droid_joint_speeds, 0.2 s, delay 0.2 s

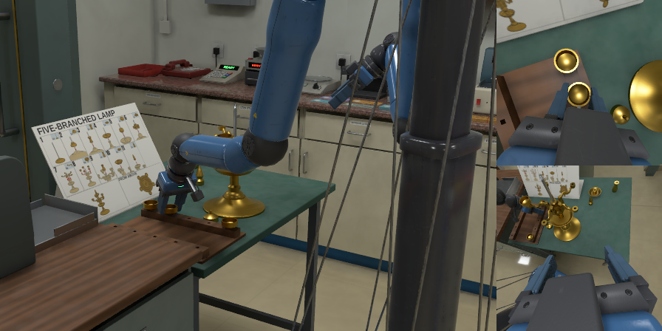R joints 45 -9 139 48 -110 -54, 384 -301 323, 58 40 -71, 56 -83 0, 94. L joints -7 10 73 5 -53 -9, 591 140 50, 48 -12 -87, -24 -97 0, 40. Torso joints 729. Base. Camera -761 1186 673, 68 -68 -28, -70 -71 2

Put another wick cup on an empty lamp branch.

[0.01, 0.00, 0.00, 0.01, 0.00, -0.01, 0.00, -0.01, -0.06, 0.32, -0.02, -0.25, 0.04, 0.69, 0.000, 0.000, 0.000, 0.00]
